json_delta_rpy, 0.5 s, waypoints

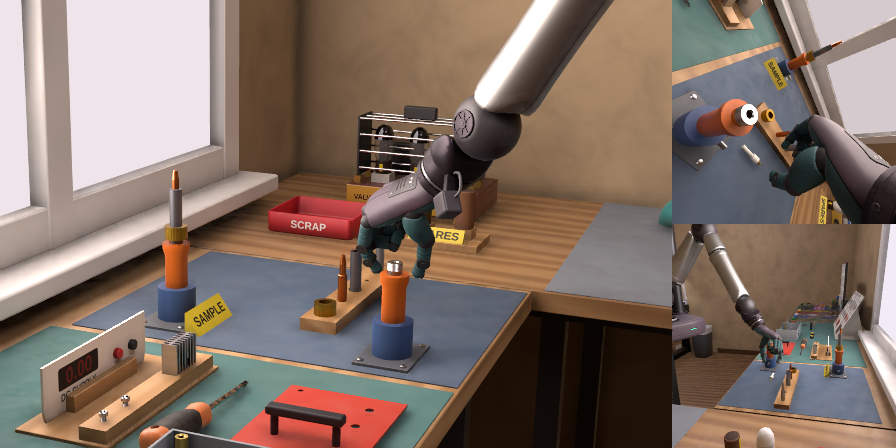R 573 132 79, 20 -37 -91, 87 48 -1, 23, tips 15 20 125, 15 73 125, 6 44 74, -10 40 66, -21 39 60. Camera -308 1147 471, 68 -69 -25, -71 -70 2

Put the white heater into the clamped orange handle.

{"arm": {"position": {"x": 3.1, "y": -2.5, "z": -13.4}, "rotation": {"roll": -2.2, "pitch": -1.8, "yaw": -3.2}, "grip": 0.23, "thumb": {"thumb_x": -0.5, "thumb_y": 0.5, "thumb_z": -0.7}, "index": {"index_x": -0.2, "index_y": 0.2, "index_z": 0.0}, "middle": {"middle_x": 0.0, "middle_y": 0.0, "middle_z": 0.1}, "ring": {"ring_x": -0.1, "ring_y": 0.0, "ring_z": -0.7}, "little": {"little_x": 0.4, "little_y": 0.1, "little_z": 0.3}}}
